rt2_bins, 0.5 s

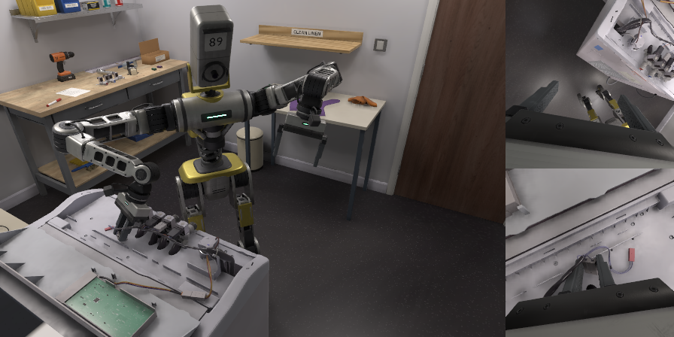R 398 -399 34, 12 -53 -84, -92 -37 11, 24. L 503 128 238, 7 -28 -96, -53 -82 20, 110. Base. Camera 1273 -297 726, -80 30 -52, 36 93 -2

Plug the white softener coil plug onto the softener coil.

0 123 139 136 194 121 154 218 128 128 128 128 128 128 0 128 128 128
